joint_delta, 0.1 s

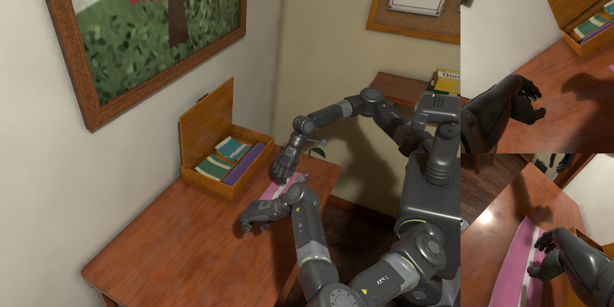R joints 110 44 -105 98 117 -49 -35, 507 -109 57, 0 0 -100, 20 98 0, 44, tips 15 17 124, 21 76 125, 4 76 125, -13 77 122, -28 79 109. L joints 123 64 -101 127 64 -78 74, 487 246 149, 10 1 -99, -99 -11 -10, 23, tips 15 -28 124, 21 -66 125, 4 -66 125, -13 -67 122, -28 -68 109. Torso joints 184. Camera 237 894 982, 37 -69 -62, -88 -47 0

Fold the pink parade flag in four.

R456469527451529470396501t500500500i500500500m500500500r500500500l500500500 L502524504495501500478500t500501500i500501500m500499500r500500500l500500500
